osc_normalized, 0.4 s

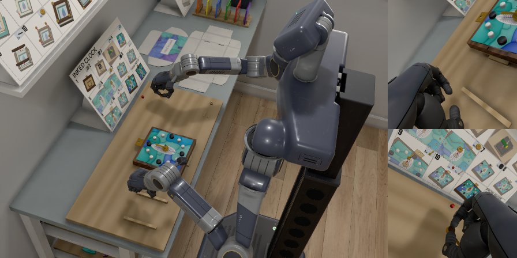R 548 -237 98, 0 -1 -100, 98 -18 0, 2, tips 18 34 107, 18 57 108, 7 45 63, -10 43 56, -22 41 51. L 436 224 94, 0 0 -100, -90 43 0, 11, tips 17 -29 107, 18 -65 108, 6 -44 74, -10 -40 66, -21 -39 60. Base. Camera 95 982 1330, 16 -65 -74, -95 -30 6

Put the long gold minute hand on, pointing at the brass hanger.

[-0.127, 0.296, 0.002, -0.001, -0.003, 0.709, 1.00, 0.000, 0.000, 0.000, 0.000, 0.000, 0.000, 0.000, 0.000, 0.000, 0.000, 0.000, 0.000, 0.000, 0.000, 0.000, 0.000, 0.000, 0.000, 0.000, 0.000, 0.000, 0.78, 0.000, 0.000, 0.000, 0.000, 0.000, 0.000, 0.000, 0.000, 0.000, 0.000, 0.000, 0.000, 0.000, 0.000, 0.000, 0.000, 0.000, 0.000]
